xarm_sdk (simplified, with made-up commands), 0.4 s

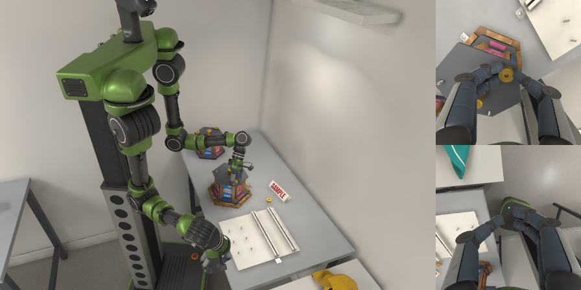R 341 -369 1056, -10 -4 -99, -90 -42 11, 16, tips 0 -17 145, 12 16 146, -12 16 147. L 398 127 1011, 0 0 -100, -35 -94 0, 17, tips 0 16 144, 12 -16 146, -12 -20 146. Base. Camera 400 -908 2020, -7 80 -60, 100 10 1
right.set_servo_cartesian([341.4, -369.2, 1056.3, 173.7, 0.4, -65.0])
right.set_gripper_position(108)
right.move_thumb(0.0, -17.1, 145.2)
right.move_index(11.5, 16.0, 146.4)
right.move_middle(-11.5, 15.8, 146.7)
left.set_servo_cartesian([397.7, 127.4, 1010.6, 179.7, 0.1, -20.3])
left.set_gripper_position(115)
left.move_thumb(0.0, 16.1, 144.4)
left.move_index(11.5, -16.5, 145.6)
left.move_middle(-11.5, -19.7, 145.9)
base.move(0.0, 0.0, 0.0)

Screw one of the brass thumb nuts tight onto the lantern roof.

right.set_servo_cartesian([341.4, -369.1, 1056.4, 173.7, 0.4, -65.0])
right.set_gripper_position(109)
right.move_thumb(0.0, -17.2, 145.1)
right.move_index(11.5, 16.2, 146.4)
right.move_middle(-11.5, 15.9, 146.7)
left.set_servo_cartesian([397.9, 129.9, 1011.0, 179.8, 0.2, -12.4])
left.set_gripper_position(139)
left.move_thumb(0.0, 18.5, 143.8)
left.move_index(11.5, -18.5, 145.6)
left.move_middle(-11.5, -21.7, 145.9)
base.move(-0.2, 0.0, 0.0)
